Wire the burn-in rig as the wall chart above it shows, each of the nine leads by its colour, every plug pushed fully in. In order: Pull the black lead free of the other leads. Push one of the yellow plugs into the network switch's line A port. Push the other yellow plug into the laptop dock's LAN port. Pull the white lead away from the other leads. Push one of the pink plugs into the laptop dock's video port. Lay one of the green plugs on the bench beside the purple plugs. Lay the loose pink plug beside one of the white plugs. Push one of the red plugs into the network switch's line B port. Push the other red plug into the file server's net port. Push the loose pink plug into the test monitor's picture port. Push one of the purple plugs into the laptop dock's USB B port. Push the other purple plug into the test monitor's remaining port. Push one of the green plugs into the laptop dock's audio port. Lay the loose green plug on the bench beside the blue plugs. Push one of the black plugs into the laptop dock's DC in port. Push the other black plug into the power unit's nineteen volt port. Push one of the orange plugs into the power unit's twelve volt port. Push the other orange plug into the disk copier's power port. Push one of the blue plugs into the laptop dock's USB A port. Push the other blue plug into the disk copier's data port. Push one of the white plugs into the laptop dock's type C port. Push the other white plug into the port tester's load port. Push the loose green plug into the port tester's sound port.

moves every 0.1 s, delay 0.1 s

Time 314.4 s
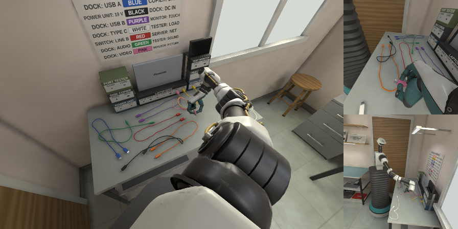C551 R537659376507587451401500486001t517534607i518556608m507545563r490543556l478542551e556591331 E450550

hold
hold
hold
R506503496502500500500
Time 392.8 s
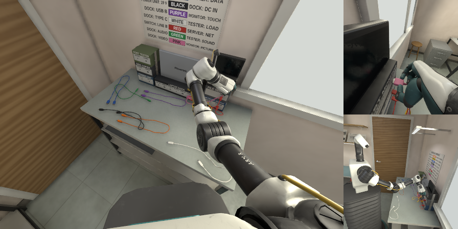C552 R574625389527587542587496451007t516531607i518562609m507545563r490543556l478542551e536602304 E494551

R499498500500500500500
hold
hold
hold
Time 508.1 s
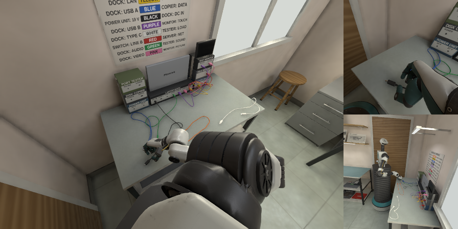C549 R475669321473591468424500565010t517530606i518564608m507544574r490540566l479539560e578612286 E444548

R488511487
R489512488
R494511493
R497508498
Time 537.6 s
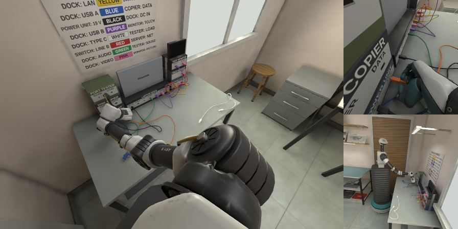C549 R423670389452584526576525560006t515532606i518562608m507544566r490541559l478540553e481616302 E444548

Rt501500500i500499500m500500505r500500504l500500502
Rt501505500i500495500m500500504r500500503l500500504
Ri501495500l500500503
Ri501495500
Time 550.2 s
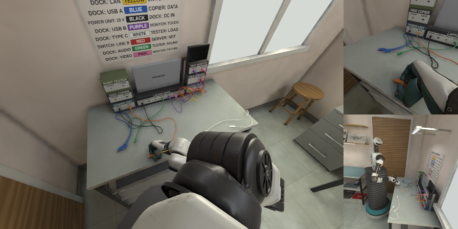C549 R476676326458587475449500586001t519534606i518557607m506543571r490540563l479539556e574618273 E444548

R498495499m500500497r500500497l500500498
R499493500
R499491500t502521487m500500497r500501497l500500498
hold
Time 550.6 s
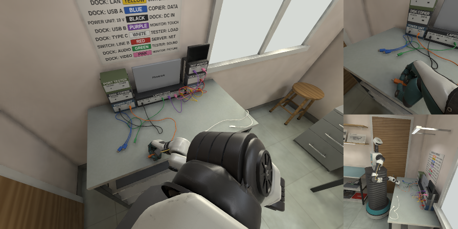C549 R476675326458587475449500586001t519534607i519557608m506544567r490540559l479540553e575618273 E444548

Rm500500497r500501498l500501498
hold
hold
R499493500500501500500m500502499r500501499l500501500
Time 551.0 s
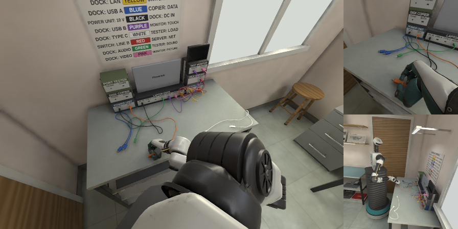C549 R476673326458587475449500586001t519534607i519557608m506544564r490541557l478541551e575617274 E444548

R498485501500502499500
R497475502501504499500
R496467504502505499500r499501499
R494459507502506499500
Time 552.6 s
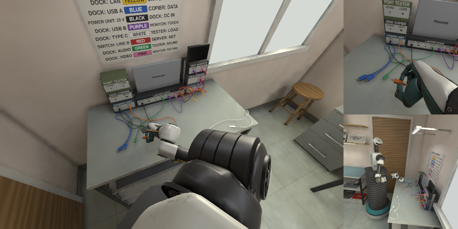C549 R469660345451587489479501598002t519534607i519557608m506546563r490543556l478542551e566622284 E444548

hold
B502504496
B508514485
B517527472
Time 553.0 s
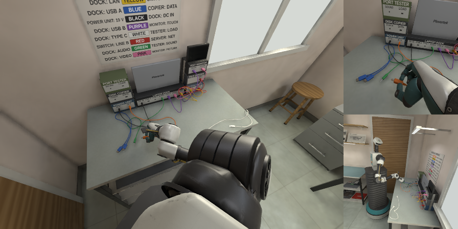C549 R468660344451587489479501598002t519534607i519557608m506546563r490543556l478542551e566622284 E444548

B523537462
B526541458
B523537463
B516527473
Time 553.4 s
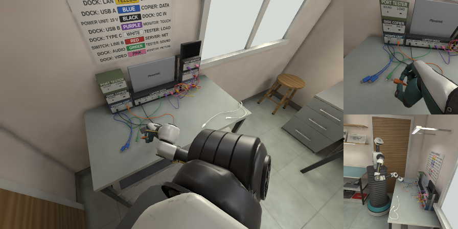C549 R468659345452587489479500598002t519534607i519557608m506546563r490543556l478542551e567624285 E444548

B507512487
hold
hold
hold
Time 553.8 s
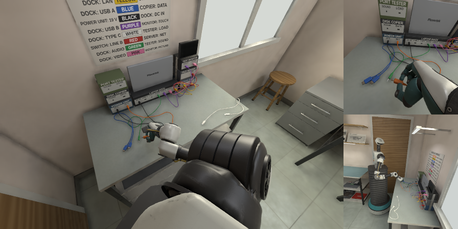C549 R470660345452587489479501598002t519534607i519557608m506546563r490543556l478542551e568622285 E444548

hold
hold
hold
hold
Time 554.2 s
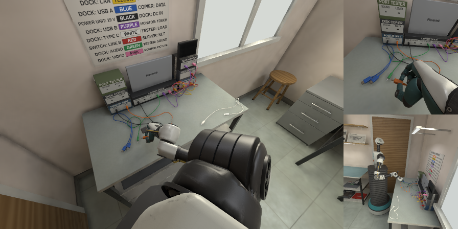C549 R469660345452587489479501598002t519534607i519557608m506546563r490543556l478542551e566623284 E444548

hold
hold
R499499499
hold
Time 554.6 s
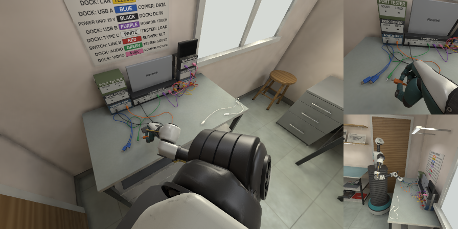C549 R469660345452587489479501598002t519534607i519557608m506546563r490543556l478542551e566622284 E444548

R498494500500501500500
R497487501499504500500
R494478503499507501500
R491469505498510502500
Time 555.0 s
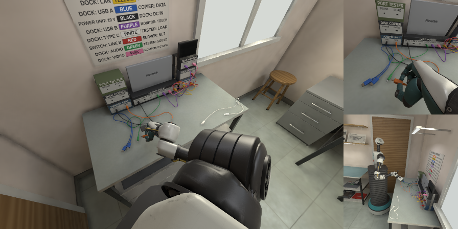C549 R468657345451586490483502598002t519534607i519557608m506546563r490543556l478542551e566622284 E444548

R485462510497514503500
R478461516495518504500
R471467522493520505500
R466477527492521505500
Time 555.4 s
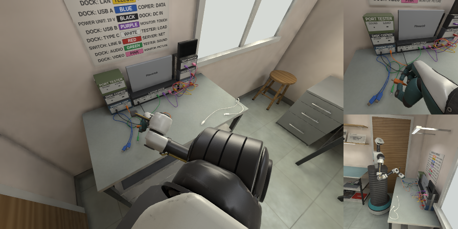C549 R461641351444583497505507600002t519534607i519557608m506546563r490543556l478542551e554628287 E444548

R462486530492522505500
R460492531491522504500
R460496531491522504500
R460499531491522503500
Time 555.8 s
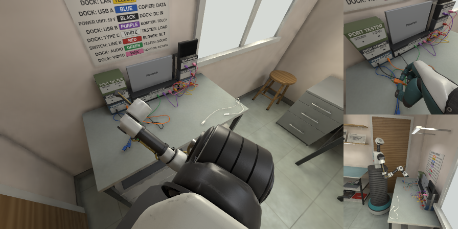C549 R446636364439579505534521592002t518534607i519557608m506546563r490543556l478542551e523634291 E444548

R460502532491522502500
R460504533491522502500
R462507532492522502500
R465510531492520502500
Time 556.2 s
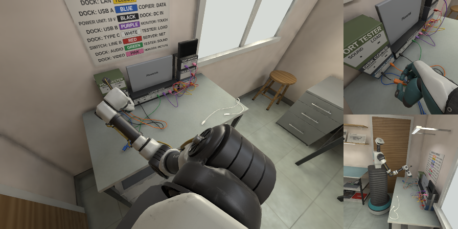C549 R429638379439578514560534572002t518535607i519557608m506546563r490543556l478542551e496626298 E444548

R470513529493518502500
R477514525495515502500
R484514519496512502500
R490511513497508501500
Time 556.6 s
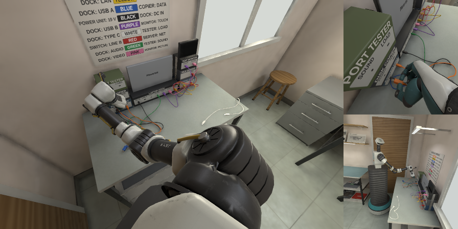C549 R417644390441578521574542552002t518535607i519557609m506546563r490543556l478542551e480613306 E444548

R495507507498505501500
R499503502
R500500499500501500500
hold
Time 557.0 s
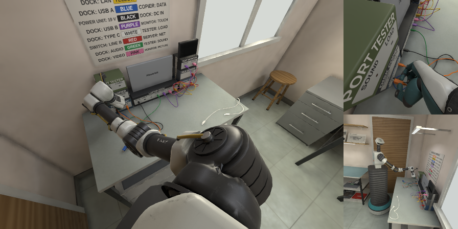C549 R415648394442578522577544546002t518535607i519557609m506546563r490543556l478542551e475607309 E444548

hold
R501498499
hold
R502497498
hold
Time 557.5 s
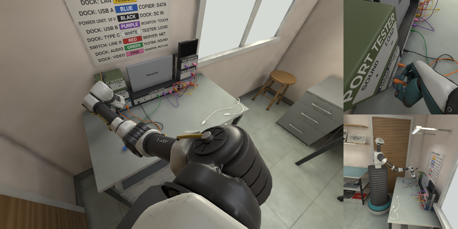C549 R415647394442578522577544546002t518535607i519557609m506546563r490543556l478542551e475606309 E444548

hold
R501498499
R500497501
R499497504499499500500
R498497505
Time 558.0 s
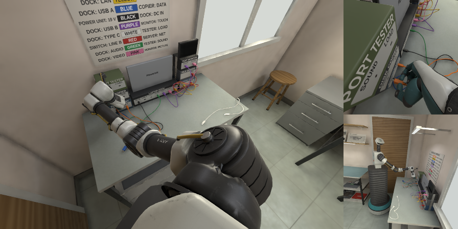C549 R415647394442578522577544546002t518535607i519557609m506546563r490543556l478542551e475607310 E444548

R498498504
R498498503
R498497502
R499497501
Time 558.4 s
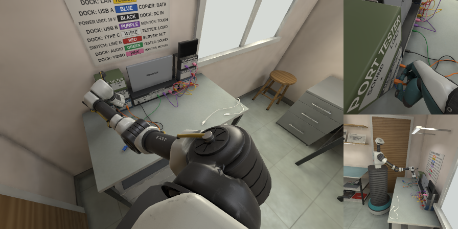C549 R414647396442579521577545546002t518535607i519557609m506546563r490543556l478542551e474603311 E444548

hold
hold
hold
R499497502
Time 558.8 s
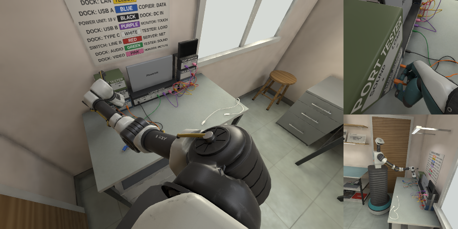C549 R414647397442579521577545546002t518535607i519557609m506546563r490543556l478542551e473603312 E444548

R498496504
R496495506
R495495508
R494496509
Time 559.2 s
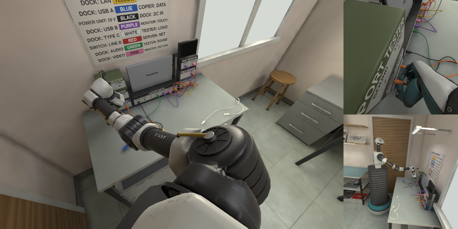C549 R413647398442579521577544546002t516535606i519557609m506546563r490543556l478542551e472601313 E444548

R493496510i504480485r500501500
hold
hold
R496496504
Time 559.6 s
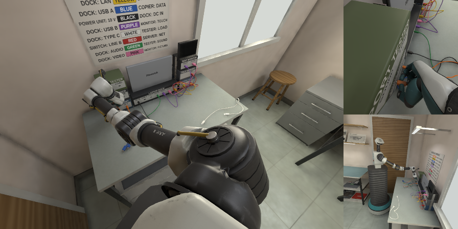C549 R412647401442579521577545545001t513535606i519557609m506546563r490543556l478542551e470596316 E444548

hold
R497496502t506515492i503484489
R499497499t502505498i501494497
R501498497t500499500i500501500
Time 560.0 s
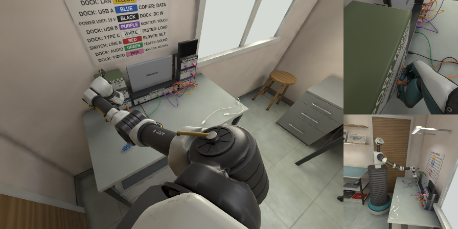C549 R412647401442579521577545545001t513535606i519557609m506546563r490543556l478542551e470596315 E444548

R502498497500500500500t499497500i499503500
R502499496t500496501i500504500
R503500490
R504502484t500499500i500501500
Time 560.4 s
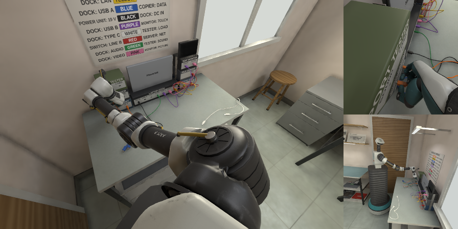C549 R413647399442579521577545545007t513531606i518560609m506546563r490543556l478542551e472598314 E444548

R504502483t501502499i499502499m500499504r500498503l500499501
R504501487t503502499i500501499m500498507r500499503l501498505
R502501491t503501500i500501499m500498507r500497504
Rm500500506r500499505
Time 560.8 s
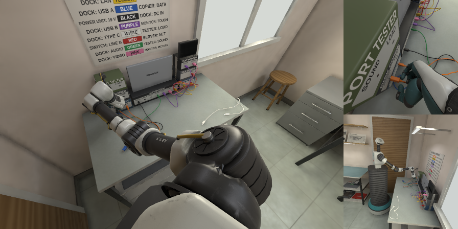C549 R415648394442579521577545545006t515532606i518562608m506544568r490542559l478540554e474605310 E444548

Rt502500500m500500504r500499505l500500502
Rt501504500i500495500m500500504r500500505l500500504
hold
Rt500504500i500495500
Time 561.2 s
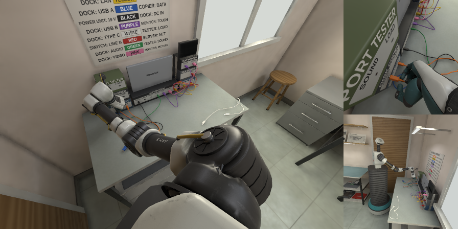C549 R414649393442579521577545545002t517534606i518560608m506543574r490540565l478539559e474606310 E444548

Ri501495500
Ri501495500
Rt500501500i500499500
Rt500499500
